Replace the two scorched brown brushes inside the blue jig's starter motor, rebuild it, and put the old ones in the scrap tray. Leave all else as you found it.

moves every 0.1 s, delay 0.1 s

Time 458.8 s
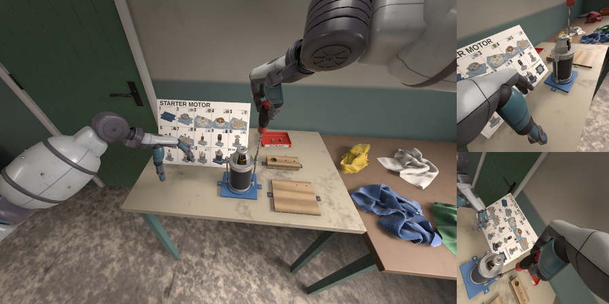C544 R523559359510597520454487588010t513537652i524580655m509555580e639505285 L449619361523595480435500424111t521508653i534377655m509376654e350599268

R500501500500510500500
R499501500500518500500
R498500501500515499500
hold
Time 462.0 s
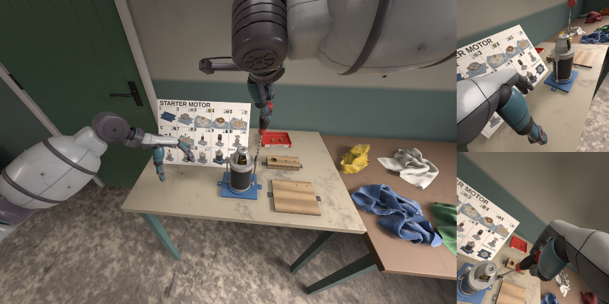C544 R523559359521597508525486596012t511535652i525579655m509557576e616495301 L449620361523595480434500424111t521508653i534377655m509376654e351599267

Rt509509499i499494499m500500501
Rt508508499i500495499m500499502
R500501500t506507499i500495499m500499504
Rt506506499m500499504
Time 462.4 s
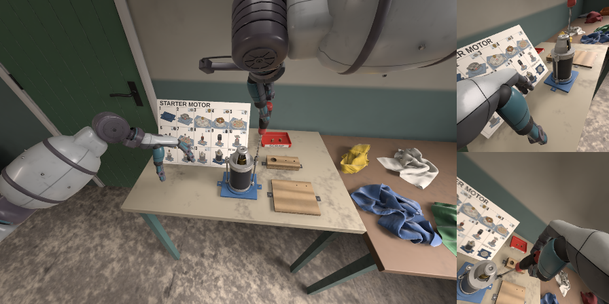C544 R523559359521597508524487596013t514535653i524581655m509556578e616494301 L449619361523595480435500424111t521508653i534377655m509376654e350599268

Ri500496499m500499504
Rt506505500m500499504
Rm500499504
Rt506507499i500495499m500500504
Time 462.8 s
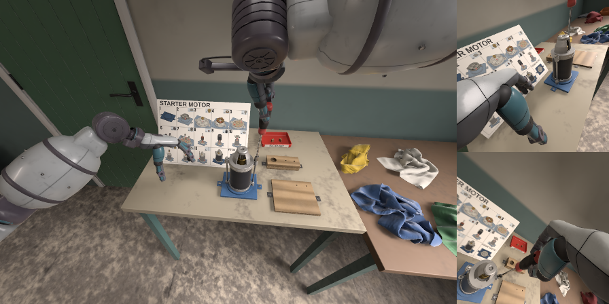C544 R523559359521597508524487596013t514534653i524581655m509555583e616495301 L449619361523595480435500424111t521508653i534377655m509376654e350599268

Rt507514497i501490497m500500502
Rt507521495i502483495m500500499
Rt507523494i502480494m500500497
Rm500500496
Rm500500497
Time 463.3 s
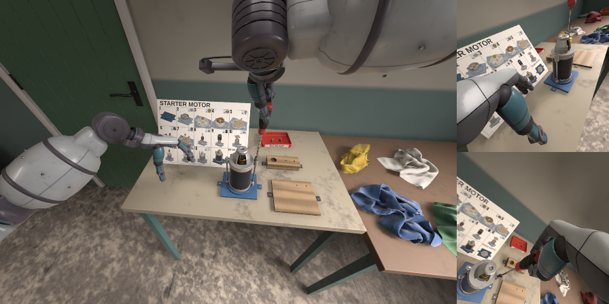C544 R523559359521597508525487596012t514535653i524580655m509554583e616495301 L449619361523595480435500424111t521508653i534377655m509376654e350599268

Rt507521494m500501497
hold
hold
R500500500500512500500
R500500501500522500500e474486511
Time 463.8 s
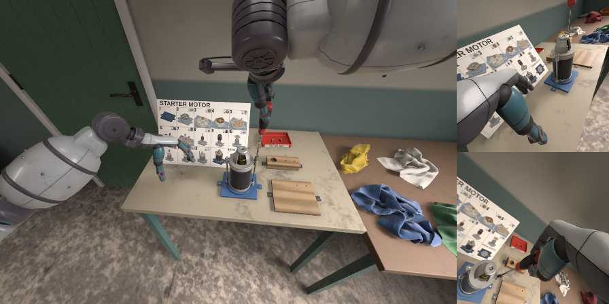C544 R523559359521597507526487596012t514535652i524580655m509555579e616495301 L449619361523595480435500424111t521508653i534377655m509376654e350599268

R498500501500518500500
hold
hold
hold
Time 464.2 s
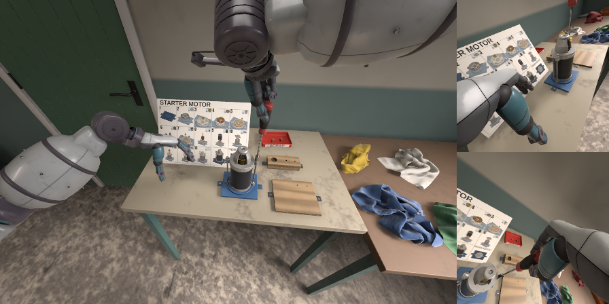C544 R523559359522597503544487589012t512535652i524580655m509555579e610491304 L449619361523595480435500424111t521508653i534377655m509376654e351599267

Rt507521495m500500499
hold
R499500501500507500500e489487500
R499500501500518500500e473474502
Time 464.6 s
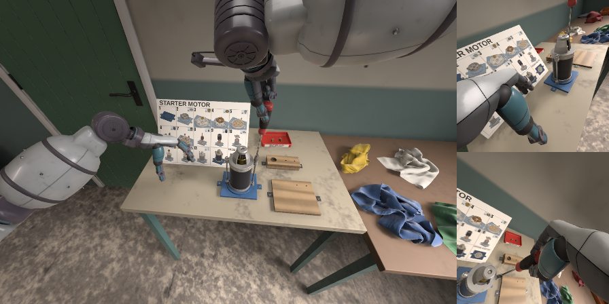C544 R523559359522597503544487589012t512535652i524580655m509555579e609491304 L449619361523595480435500424111t521508653i534377655m509376654e350599267

R499500500500520500500e469472502
R499500500500513499500
hold
hold
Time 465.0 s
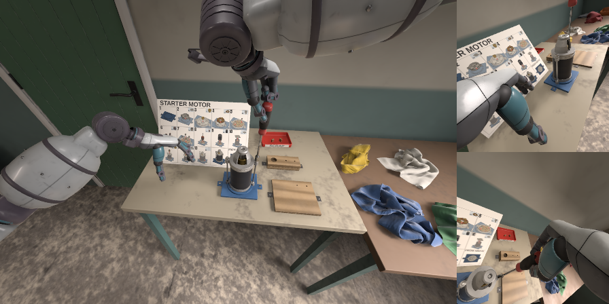C544 R523559359523597499561486578012t510535652i524579655m509555579e601482304 L449619361523595480434500424111t521508653i534377655m509376654e351599267

hold
R500500500500512501500e483485499
R499500501500522501500e472481502
R497499501500518500500
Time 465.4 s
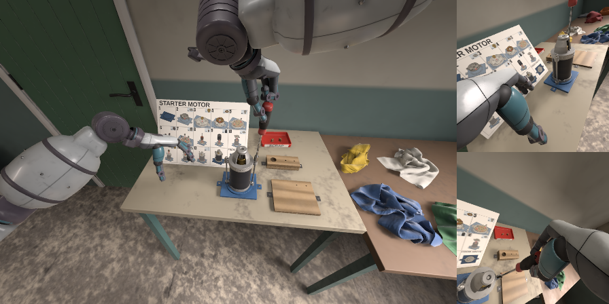C544 R523559359522598497569487571012t510535652i524578654m509555579e597480304 L449619361523595480434500424111t521508653i534377655m509376654e350599268

hold
hold
Rt511522495i502483495
R501500498500503500500
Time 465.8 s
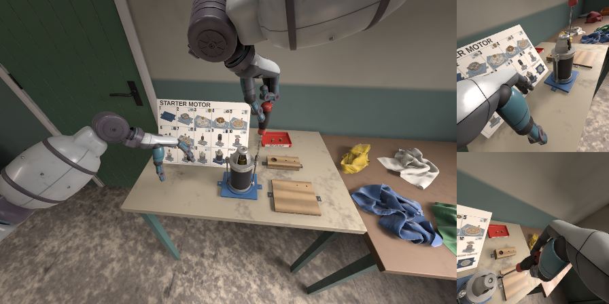C544 R523559359522597494576487564012t509535652i524578654m509555579e592477305 L449619361523595480434500424111t521508653i534377655m509376654e350599267

R499500500499513500500e482487499
R499500501499522500500e473485501
R498499501500518500500
Rt512523495
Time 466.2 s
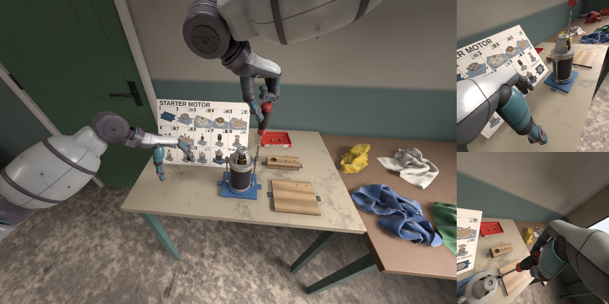C544 R523559359520597490587487547012t509535652i525578654m509555579e586473306 L449619361523595480435500424111t521508653i534377655m509376654e351599267

hold
hold
R500500499499512500500e483489498
R499500500500522500500e475488500
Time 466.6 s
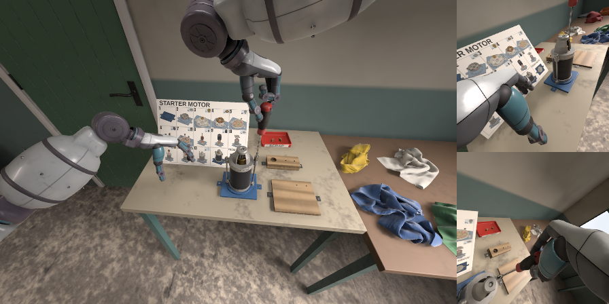C544 R523559359519597489590487542012t509535652i525578654m509555579e583472305 L449619361523595480435500424111t521508653i534377655m509376654e350599268

R497500501500519500500
Rt514523494i502484495
hold
hold
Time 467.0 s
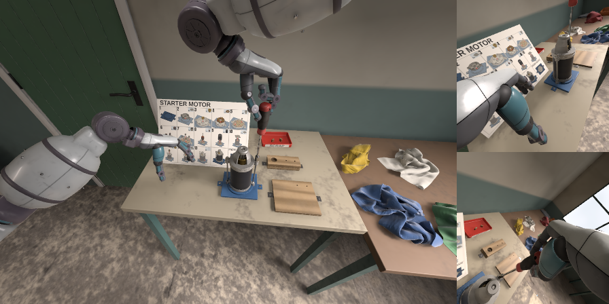C544 R522559359518597486595486527011t509535652i526578654m509555579e578470306 L449619361523595480435500424111t521508653i534377655m509376654e350599267

R500499499500492501500
R499499499499482500500e512494492
R500499498499476500500
R501499498500477501500
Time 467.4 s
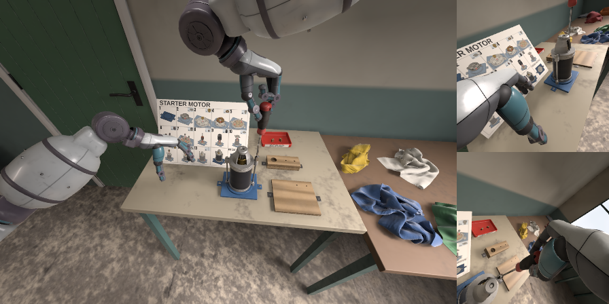C544 R523559359521597489587486547012t513535653i526580655m509555579e582469303 L449619361523595480435500424111t521508653i534377655m509376654e351599267

R501500499500486501500
hold
hold
hold
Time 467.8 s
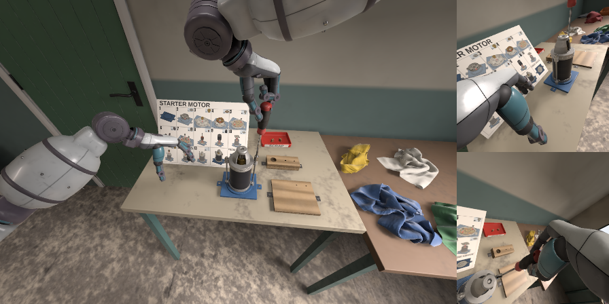C544 R523559359521597492581487557012t516536653i525581655m509555579e585469302 L449619361523595480435500424111t521508653i534377655m509376654e350599268

Rt505522494i501480494
hold
Rt504517496i500485496
Rt504513497i501488497
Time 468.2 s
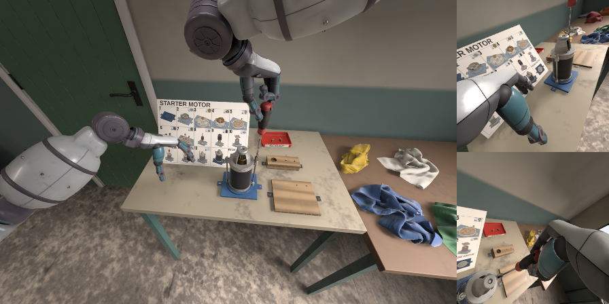C544 R523559359521597492581487557012t515536653i524581655m509555579e585469302 L449619361523595480435500424111t521508653i534377655m509376654e350599268

R500499500501500501500t504511498i501490498
R500499501501500503500t504509498i501491498
R501498501500500504500t504508499i500492498
R502498501500500504500t504507499i500493498m500500501
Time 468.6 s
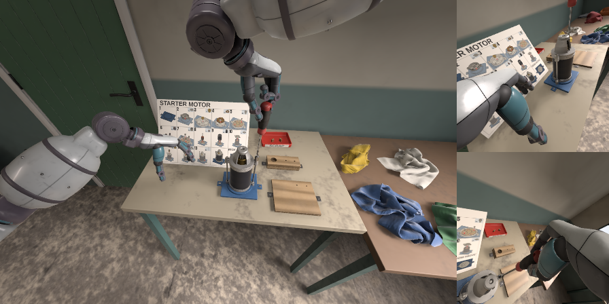C544 R523559359519598493581489557013t515535653i524582655m509555579e587469302 L449619361523595480435500424111t521508653i534377655m509376654e351599267

R501498501500500504500t504507499i500494498
R500498500501500505500t504507499m500500502
R500498500i501495499m500500503
Rt504507499
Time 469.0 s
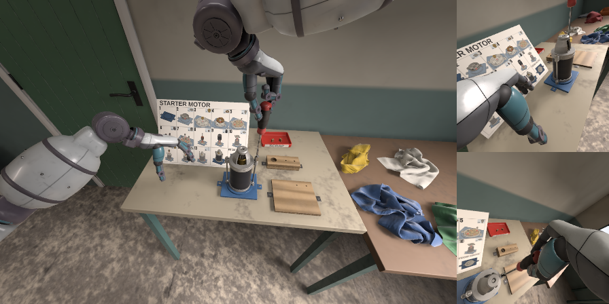C544 R523559359513599493582494557014t516534653i523581655m509555580e591470301 L449619361523595480435500424111t521508653i534377655m509376654e350599267

Rm500499503
Rt503506499i500495499
hold
Rm500500501
hold
Rt503513497i501489497m500500502
Rt504522494i503480494m500500501
Rt504531490i504472490m500500498
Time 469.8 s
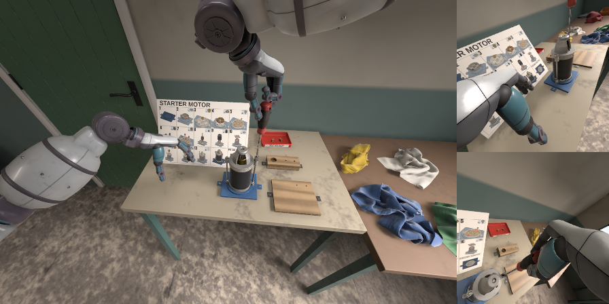C544 R523559360513599493582494558012t516535653i524581655m509554585e591470301 L449619361523595480435500424111t521508653i534377655m509376654e350599267

R500498500i504472490m500500496
R500497500i504472490
R500495500m500501497
R500493500e500495496
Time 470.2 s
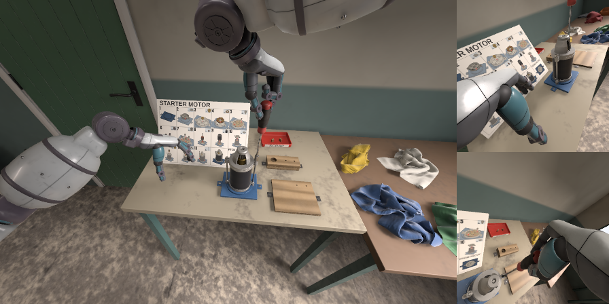C544 R523558360513599493582493557011t515536653i524580655m509555581e591470301 L449619361523595480434500424111t521508653i534377655m509376654e350599267

R500489500e500494495
R500490499e500495496
R500494499e501497497
hold
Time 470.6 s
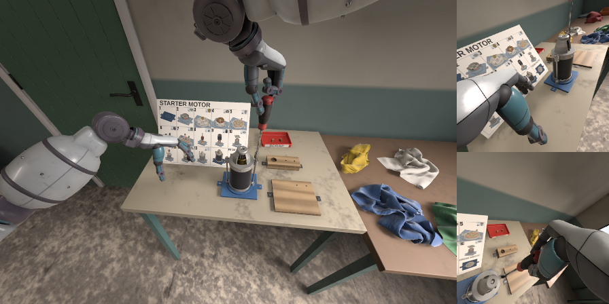C544 R523555360512599493582494557012t514536653i524580655m509556580e592468299 L449619361523595480435500424111t521508653i534377655m509376654e350599268

hold
Rt505529491m500500499
hold
hold
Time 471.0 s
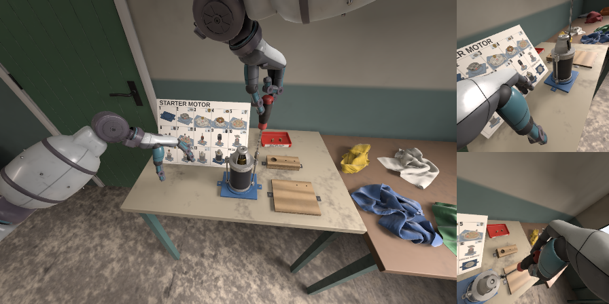C544 R523554359512599493582494557011t513536652i524580655m509556579e591468299 L449619361523595480435500424111t521508653i534377655m509376654e350599267

R499497500500496500500
R499494500500490500500
R498489499500480500500
R497485499501472500500
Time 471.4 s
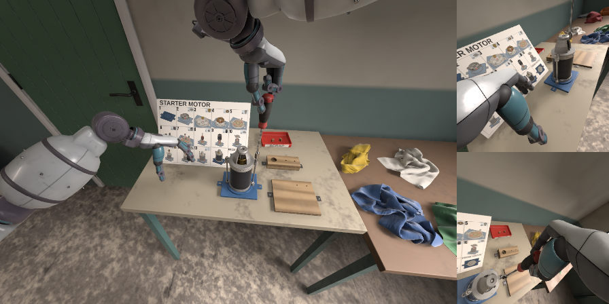C544 R523553360513599494576494565011t512536652i524580655m509555579e593467298 L449619361523595480435500424111t521508653i534377655m509376654e350599267

R495481498501463500500e542514487
R493479498501457500500e552530490
R490481499501453500500e554537490
R486484501501452500500e545532488
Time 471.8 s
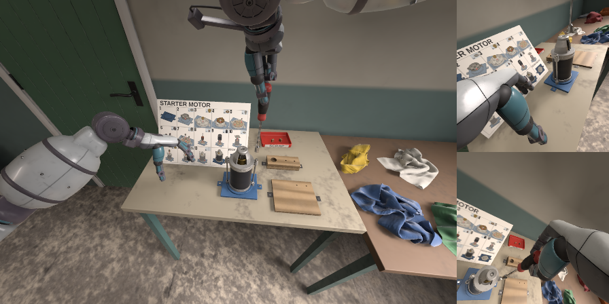C544 R520545360515599503532492594011t512536652i524580655m509555579e608473294 L449619361523595480435500424111t521508653i534377655m509376654e350599268

R481486501501452500500e538527487
R478490500501452500500e532527490
R476495500500452500500e527529495
R476498502500453501500e520531501
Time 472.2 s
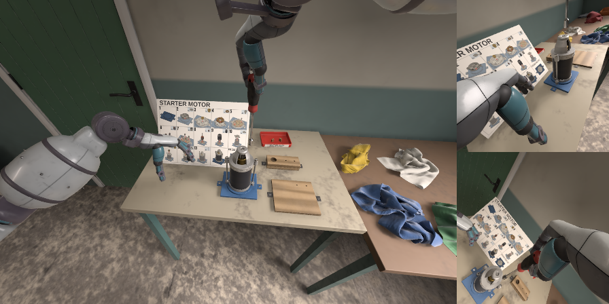C544 R511540360511598515458491590011t512536652i524580655m509555579e625487289 L449619361523595480435500424111t521508653i534377655m509376654e350599268

R479502503499455502500e515532505
R481505503499458502500
R483507502499460502500
R484510502499460501500
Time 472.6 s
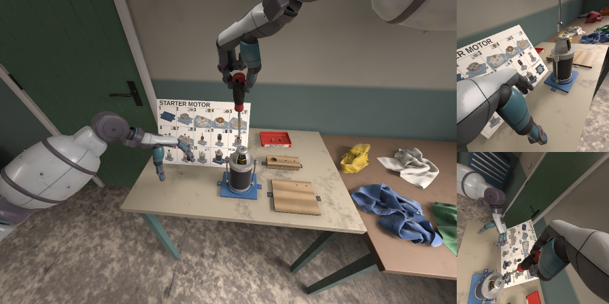C544 R502541361501598518414491551011t512536652i524580655m509555579e628499293 L449619361523595480435500424111t521508653i534377655m509376654e350599267

R486512502499460501500e493542524
R490516502498459501500e489542525
R492518501498459501500e483543527
R495520501498461501500e480539526
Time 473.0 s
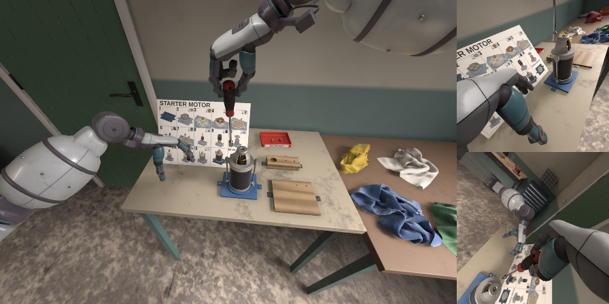C544 R498546361492598516400491504011t512536652i524580655m509555579e626511300 L449619361523595480434500424111t521508653i534377655m509376654e350599268

R496517501499466501500e477531524
R498514500499474500500e481522518
R499508499499483500500e486512512
R500504499499491500500
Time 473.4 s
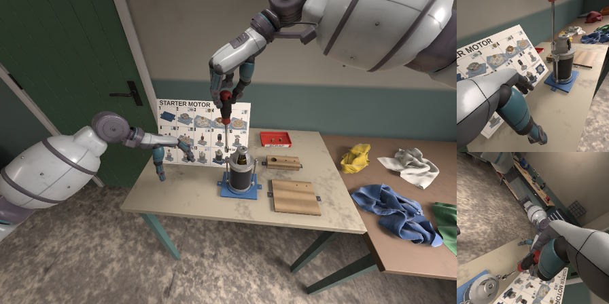C544 R497553361485598510409490460011t512536652i524580655m509555579e617525310 L449619361523595480435500424111t521508653i534377655m509376654e350599267

Rt506529491
hold
hold
hold
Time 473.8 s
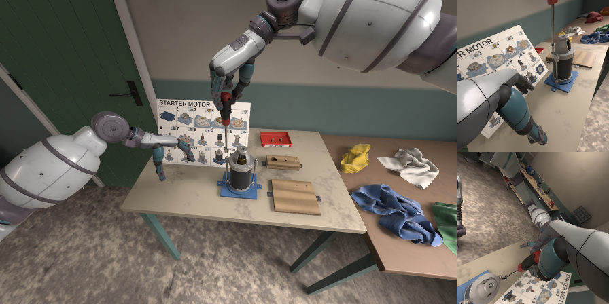C544 R497553361485598509410490458011t510536652i524580655m509555579e617526310 L449619361523595480435500424111t521508653i534377655m509376654e350599268

hold
hold
R502502499497500500500
R504504499495500501500
R503506500495500501500
